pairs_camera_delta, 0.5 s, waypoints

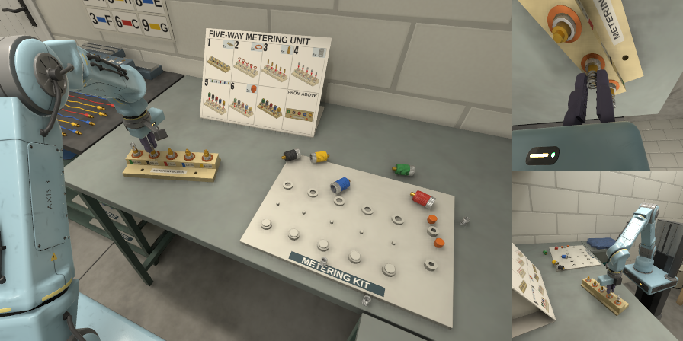R -310 -68 834, 5 71 71, -42 66 -63, 13. Base. Camera 599, -5 -71 -70

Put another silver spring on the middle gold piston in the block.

position x=+0 y=+0 z=-1 grip=+7 | base forward=+0 left=+0 turn_left=+0.0
